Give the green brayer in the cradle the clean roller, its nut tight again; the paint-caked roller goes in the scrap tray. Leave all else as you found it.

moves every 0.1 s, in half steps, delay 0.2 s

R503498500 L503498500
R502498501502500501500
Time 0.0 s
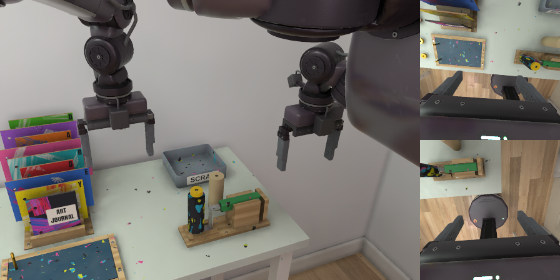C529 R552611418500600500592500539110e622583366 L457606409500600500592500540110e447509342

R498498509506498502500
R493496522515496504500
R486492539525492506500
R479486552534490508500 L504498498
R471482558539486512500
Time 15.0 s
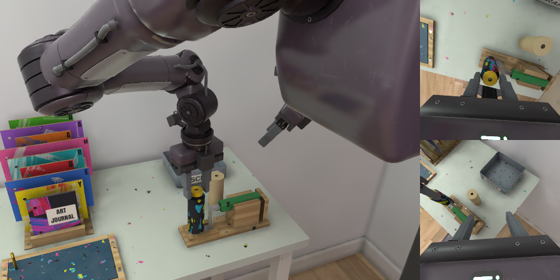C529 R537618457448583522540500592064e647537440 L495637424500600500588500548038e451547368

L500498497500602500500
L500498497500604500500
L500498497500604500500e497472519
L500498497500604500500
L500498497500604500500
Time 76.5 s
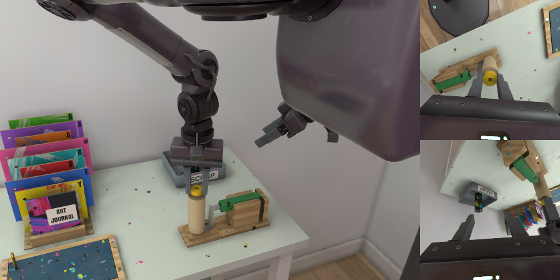C529 R534619459434570527463500407064e641523450 L495636424500600500404500527027e452520385

L500504497501608499500e501502501
L500504497501608499500e501500501
L500504497500608500500e500508497
L500504497500608500500
L500504497501606499511
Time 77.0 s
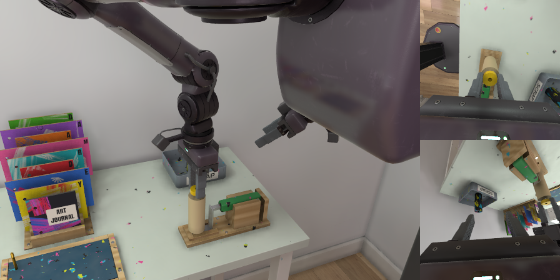C529 R534619459434570527463500407064e641523450 L495637424500600500464500593027e452519385

L500504497500588500500
L500504497500562500500
L500502497500534500500
L500498497
hold
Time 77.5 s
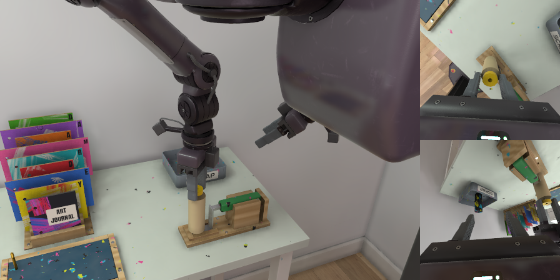C529 R534619459434570527463500407064e641523450 L495637424500600500540500592038e455515388

hold
hold
hold
hold
L499500499500478500500
L500498497501452499500
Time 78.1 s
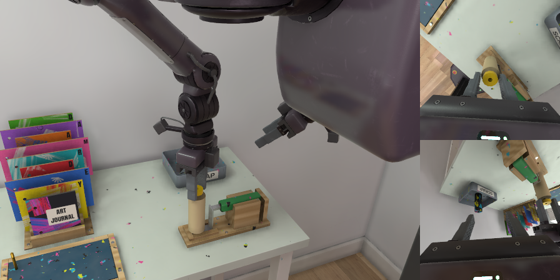C529 R534619459434570527463500407064e641523450 L495637424500600500542500591038e455515389

L498498496501424499500
L497498497500404500500
L500500497500398500500
L500500497500396500500
L500500497500396500500
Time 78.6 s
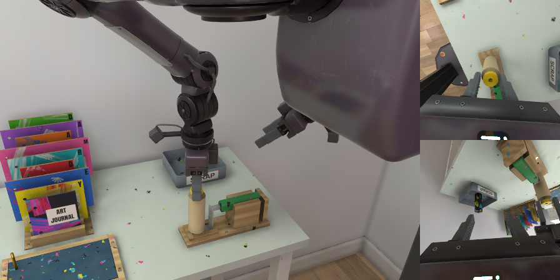C529 R534619459434570527463500407064e641523450 L495637424500600500489500599038e452520385

L500498497500396500500
L500498497500394500500
L499498499500394500500
L499500499500396500500
L500500497501396501500
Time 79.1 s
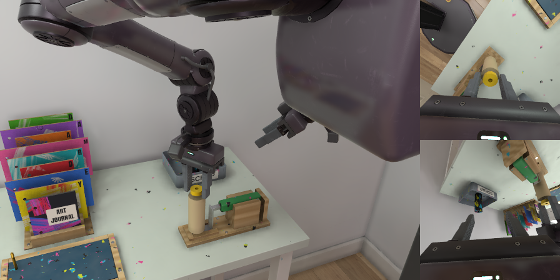C529 R534619459434570527463500407064e641523450 L495637423500600500406500534038e449530378

L500498497501396501500
L501498499500396500500e502522491
L500500497500394500500
L500498497500394500500
L500498497500396500500
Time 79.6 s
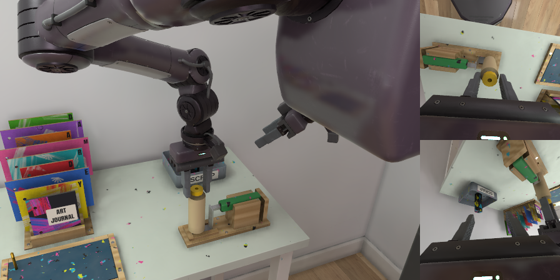C529 R534619458434570527463500407064e641524450 L495637424500600500420500439038e449538374

L500500497500396500500
L500500497500394500500
L500498497500394500500
L500498497500396500500e507516493
L500498497500396500500e503500503
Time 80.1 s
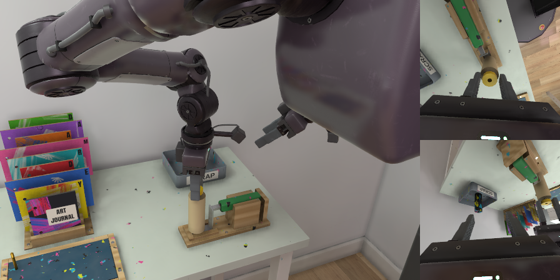C529 R534619459434570527463500407064e641523450 L495637424500600500499500400038e450544370

L500498497500396500500
L501498499500396500500e502498504
L500500497500394500500
L499498499500394500500e502498504
L498500496500396500500e500498503
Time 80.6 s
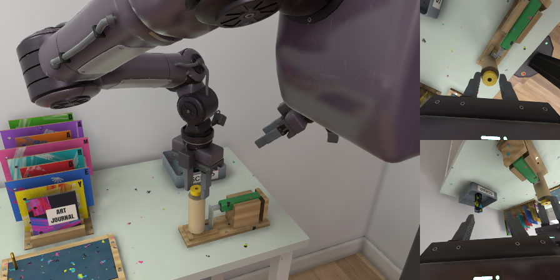C529 R534619459434570527463500407064e641523450 L495637423500600500584500446038e450546369

L499498499500398500500e500494506
L501500496500418500500
L501498499500442500500
L500498497500468500500
hold
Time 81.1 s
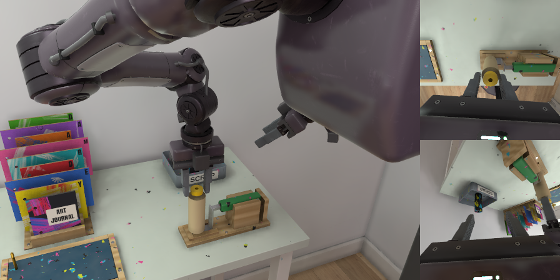C529 R534619459434570527463500407064e641523450 L495637424500600500592500540038e451546368

hold
L500500497501500499462
Le499494504
L500498497
hold
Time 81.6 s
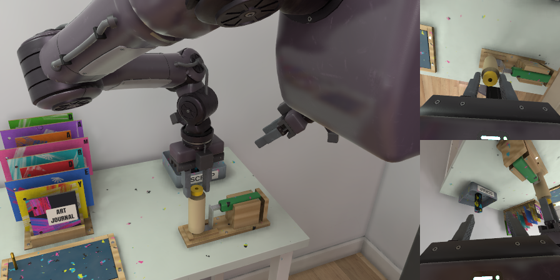C529 R534619459434570527463500407064e641523450 L495637424500600500587500548038e451547368

hold
hold
L500498497500504500500
L500498497500522500500
L500498497500546500500
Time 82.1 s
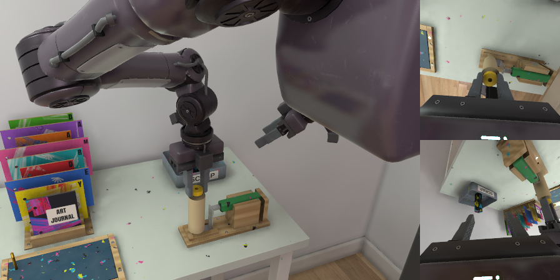C529 R534619459434570527463500407064e641523450 L495637424500600500588500548027e450546368

L500498497500574500500
L500498497500596500500
L500498497500604500500e498476520
L500498497500604500500
L500498497500604500500
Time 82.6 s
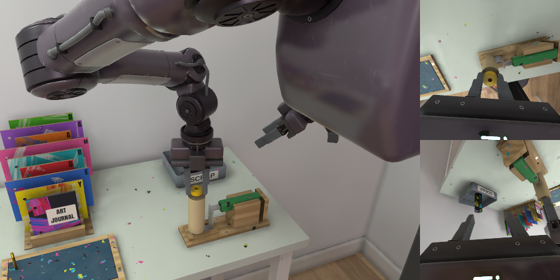C529 R534619459434570527463500407064e641523450 L495637424500600500600500497027e450543370

L500498497500606500500e500472521
L500498497500606500500
L500498497500604500500
L500498497500604500500
L500498497500606500500e504472520
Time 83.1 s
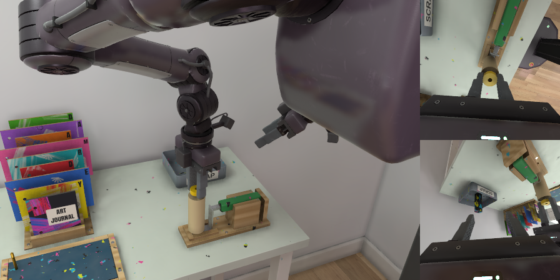C529 R534619459434570527463500407064e641523450 L495637424500600499541500409027e449535376

L500498497500606500500
L500498497500604500500e505468521
L500498497500606500500
L500498497500606500500
L500500497500604500500
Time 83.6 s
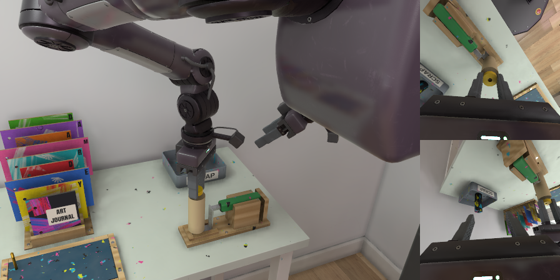C529 R534619459434570527463500407064e641523450 L495637424500600500445500416027e450527381

L500500497500604500500e511468521
L500500497501606499500
L500500497500606500500e509482514
L500498497500604500500e501502501
L500498497500604500500e501502501
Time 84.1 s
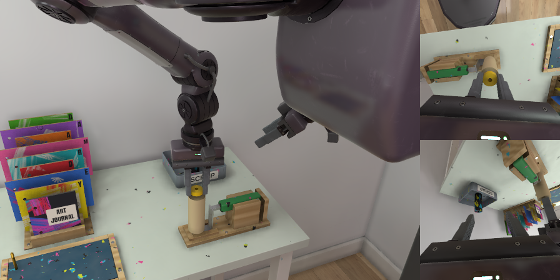C529 R534619459434570527463500407064e641523450 L495637424500600500400500502027e452519385

L499498499500606500500e501500501
L499498499500606500500e498508496
R500498497 L500498497500604500500
L500500497500604500500e505494507
L500500497500606500500
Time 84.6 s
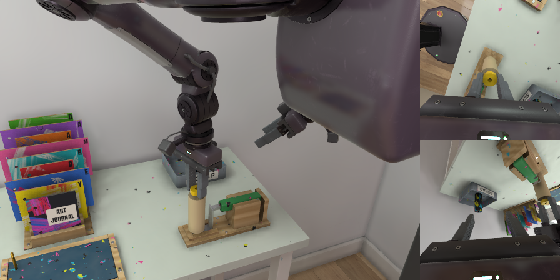C529 R534619459434570527463500407064e641523450 L495637424500600500448500585027e452519385

L500498497500602500511
L500498497500584500500
L500498497500560500500
L500498497500530500500
L498498496500510500500
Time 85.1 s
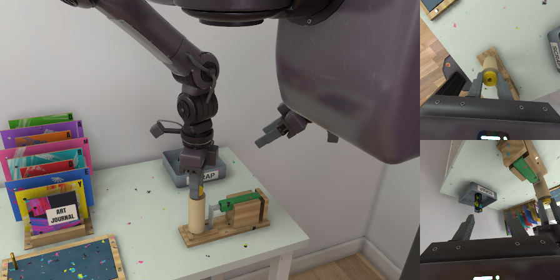C529 R534619459434570527463500407064e641524450 L495637424500600500534500594031e455514389

hold
hold
hold
hold
L500500497500476500500
L500500497500450500500
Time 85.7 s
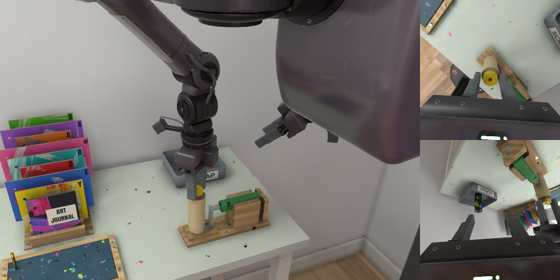C529 R534619459434570527463500407064e641524450 L495637424500600500542500591038e455514389

L500500497500426500500
L500498497500408500500
L497498497500398500500
L499500499500396500500
L500500497500396500500
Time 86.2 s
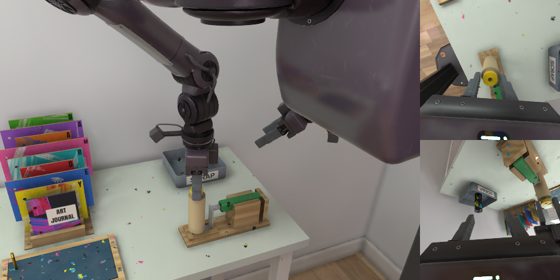C529 R534619459434570527463500407064e641524450 L495637424500600500480500598038e451521384

L500500497500396500500
L500500497500396500500
L500498497500396500500
L498498496501396501500
L500500497501396501500
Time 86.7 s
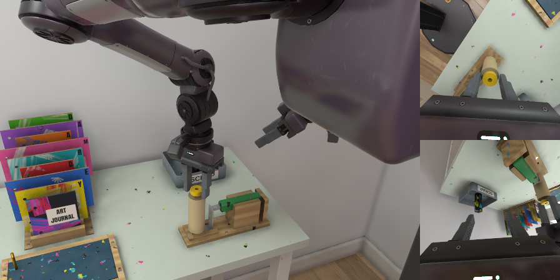C529 R534619459434570527463500407064e641524450 L495637424500600500407500536038e449530379

L500500497500396500500
L500498497500396500500
L500498497500396500500
L501500499500396500500e505520491
L500500497500396500500
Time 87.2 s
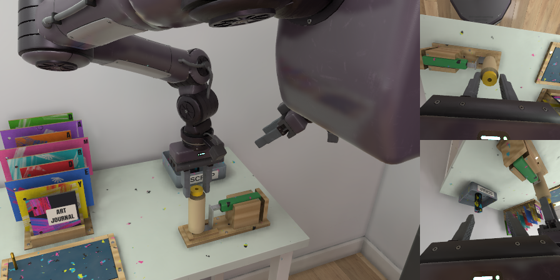C529 R534619459434570527463500407064e641524450 L495637424500600500414500449038e449536375

L499498499500396500500
L500500497500396500500
L500500497500396500500
L500498497500396500500
L500498497500394500500e507514495
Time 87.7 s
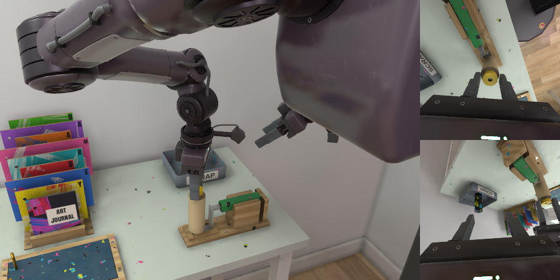C529 R534619459434570527463500407064e641523450 L495637424500600500506500400038e450544370

L500500497500396500500e503500503
L501500499500396500500e503500503
L501498499500396500500e502500504
L500498497500396500500e501502501
L500498497500396500500e500498503
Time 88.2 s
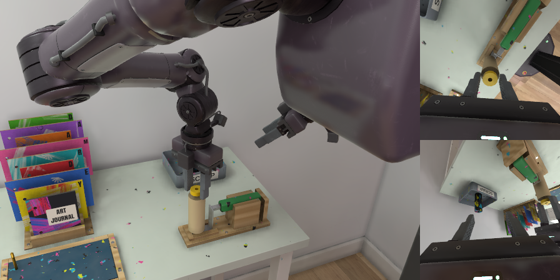C529 R534619459434570527463500407064e641523450 L495637424500600500588500452038e451546369

L500500497500398500500
L500498497500418500500
L500498497500442500500
L499498499500468500500
L500500497
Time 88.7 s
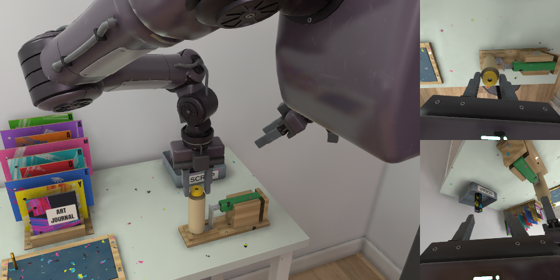C529 R534619459434570527463500407064e641523450 L495637424500600500595500532038e451548368

hold
L500500497500500500462
hold
L500498497
hold
hold
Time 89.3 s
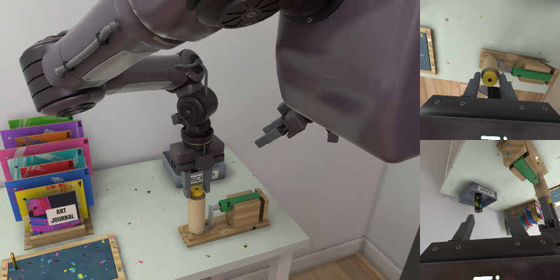C529 R534619459434570527463500407064e641523450 L495637424500600499589500545038e452549367

hold
L499498499503504500500
L499498499503524500500
L500498497500546500500e498484511
L500498497500572500500
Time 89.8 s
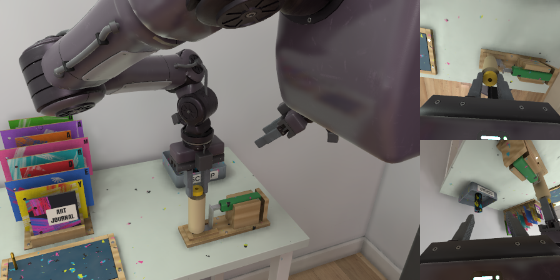C529 R534619459434570527463500407064e641523450 L495637424500600500591500542027e451548367

L500498497500594500500
L500498497500602500500
L500498497501604499500
L500498497501604499500e494472519
L500498497500604500500
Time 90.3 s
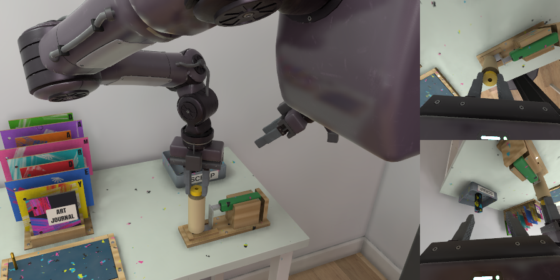C529 R534619459434570527463500407064e641523450 L495637424500600499596500474027e450544370

L500498497500604500500
L501498496500604500500
L501498496500606500500
L500498497500604497500e501470520
L500498497499604499500
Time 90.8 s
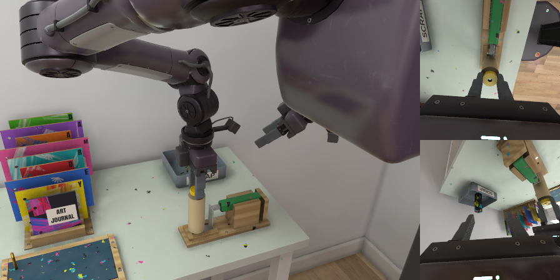C529 R534619459434570527463500407064e641523450 L495637424499600500520500402027e449536375

L500498497500604500500
L500498497500604500500
L500498497500604500500
L500498497500606500500e509470522
L500498497500604500500
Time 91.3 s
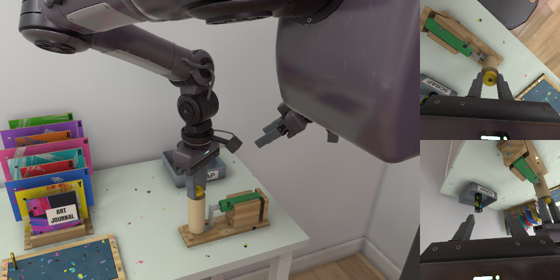C529 R534619459434570527463500407064e641523450 L495637424500600500428500430027e450528380

L500498497500604500500
L500498497500604500500e515468525
L500498497500604500500e509482514
L500498497500604500500
L498498496500604500500e505494507
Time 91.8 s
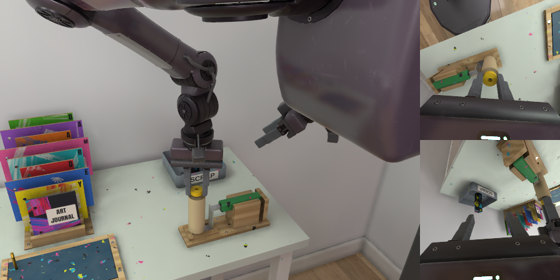C529 R534619459434570527463500407064e641523450 L495637424500600500403500523027e452520385

L499498499500604500500e501506501
L500498497500604500500e503502503
L500498497500604500500e503498503
L500498497500606500500
L500498497500602500511
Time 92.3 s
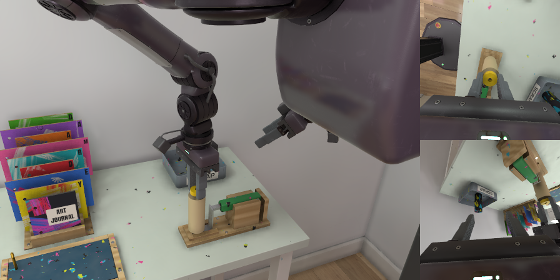C529 R534619459434570527463500407064e641523450 L495637424501600500466500594027e452519385

L500498497501582501500
L500498497501558501500
L499498499500532500500
hold
hold
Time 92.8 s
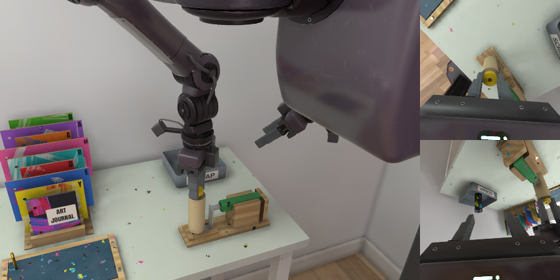C529 R534619459434570527463500407064e641523450 L495637424500600500540500592038e455514389

hold
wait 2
L500500497500478500500
L500500497500452500500
L498498496500426500500
L498498496500406500500
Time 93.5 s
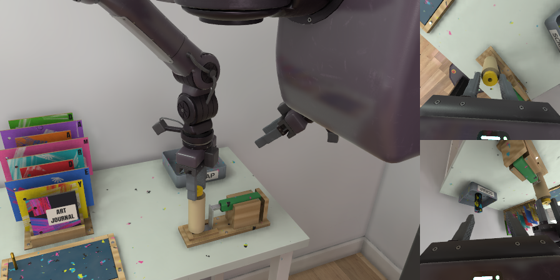C529 R534619459433570527463500407064e641523450 L495637424500600500531500595038e454516388

L500500497500398500500
L500500497500396500500
L500498497500396500500
L500498497501398501500
L498500496501398501500
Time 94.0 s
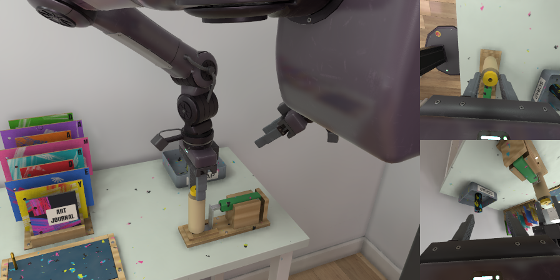C529 R534619459434570527463500407064e641523450 L495637424500600500452500588038e451523383

L500500497500396500500
L500498497500396500500
L500498497500398500500
L500500497500396500500
L500500497500396500500
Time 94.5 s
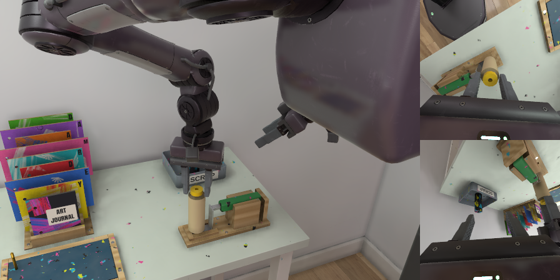C529 R534619459434570527463500407064e641523450 L495637424500600500400500498038e449533377

L500498497500396500500e502522489
L500498497500396500500
L499500499500396500500
L500500497500398500500
L500498497500398500500
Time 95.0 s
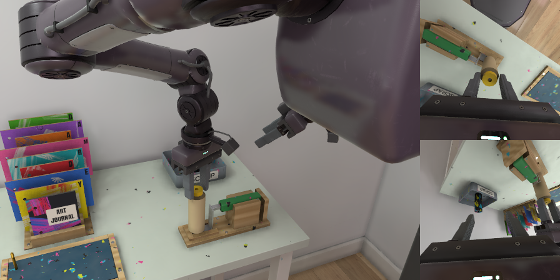C529 R534619459434570527463500407064e641523450 L495637424500600500448500415038e449540372

L500498497500396500500
L500500497500396500500
L500500497500396500500e508516494
L500498497500398500500e504500504
L501498499500398500500
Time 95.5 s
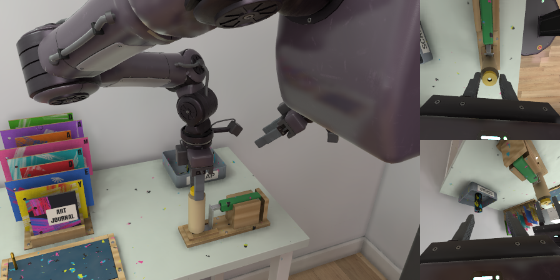C529 R534619459434570527463500407064e641523450 L495637424500600500543500410038e451547368

L501498499500396500500e503500506
L500500497499396501500e500498506
L499498499500396500500e500496506
L500498497500400500500
L500498497500418500500e506508497
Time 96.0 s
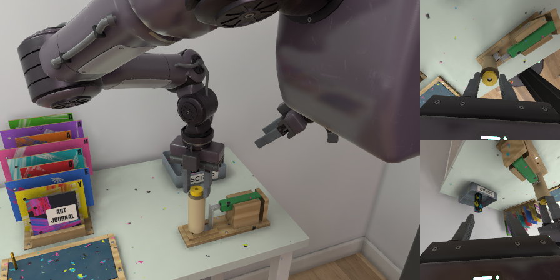C529 R534619459434570527463500407064e641523450 L495637424500600500597500477038e451547369

L501500496500442500500
L499498499500468500500
L500500497
hold
L500498497500502500462
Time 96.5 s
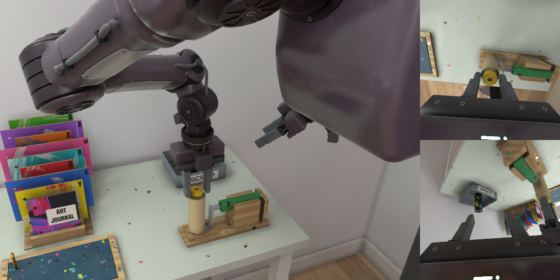C529 R534619459434570527463500407064e641523450 L495637424500600499591500542038e452548368

hold
hold
hold
hold
hold
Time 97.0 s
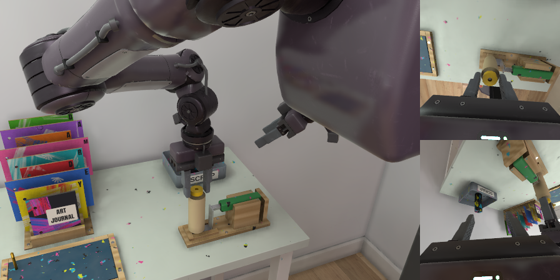C529 R534619459434570527463500407064e641523450 L495637424500600499591500542027e452548368

L500500497501504501500
L500500497501522501500
L500500497501544499500
L500500497500572500500
L500500497500594500500
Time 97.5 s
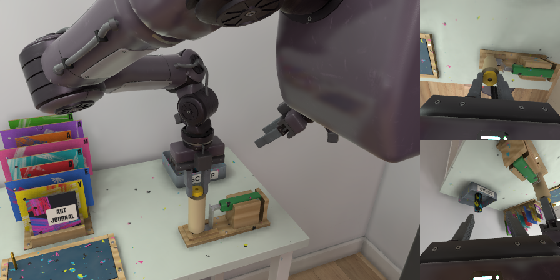C529 R534619459434570527463500407064e641523450 L495637424500600500595500530027e451547368

L500500497500602500500e494474519
L500500497500602500500
L500500497500604500500
L500500497501604499500
L500500497501604499500
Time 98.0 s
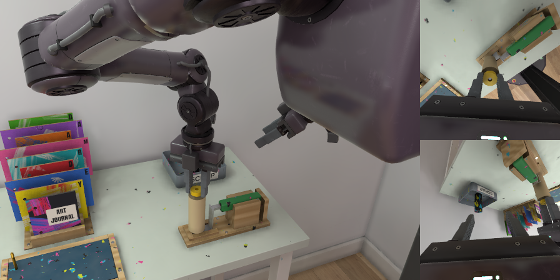C529 R534619459434570527463500407064e641523450 L495637424500600499588500453027e450542371

L500500497500604500500e500470521
L500500497500604500500
L500500497499604499500
L501500496499604499500
L501500496500604500500
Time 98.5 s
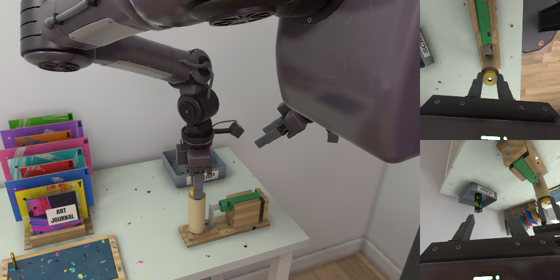C529 R534619459434570527463500407064e641523450 L495637424499600500498500400027e449534377

L501500496500604500500e505470521
L500500497499602499500
L500500497499602499500
L500500497500604500500
L500500497500604500500
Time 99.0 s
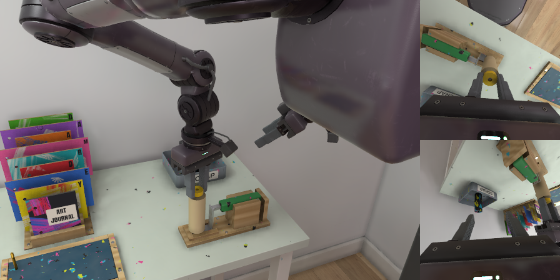C529 R534619459434570527463500407064e641523450 L495637424500600500415500447027e450526381

L500500497500604500500e515468525
L498500496500604500500e511482515
L498500496499604501500e507490510
L498500496499604501500e506500505
L498500496500604500500e501504501
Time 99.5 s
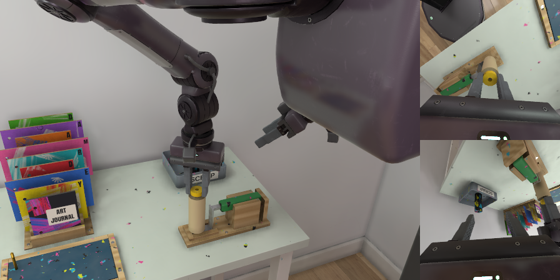C529 R534619459434570527463500407064e641523450 L495637424500600501409500542027e452520385

L498500496500604500500e504500504
L499500499499604501500e506500505
L499500499500604500500
L500500497501600501511
L499500499501582501500
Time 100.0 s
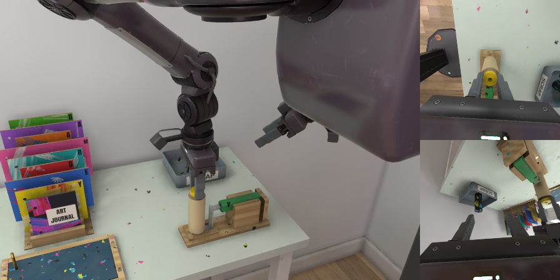C529 R534618459433570527463500407064e641523450 L495637424500600500477500597027e452520385

L499500499500558500500
L499500499500530500500
hold
hold
L500498497501500501500
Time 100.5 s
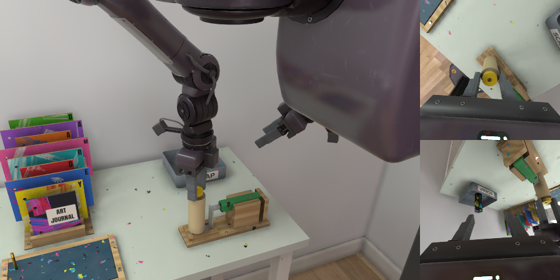C529 R534619459434570527463500407064e641523450 L495638424501600500541500591038e455515389

hold
L501498499500500500500
hold
hold
hold
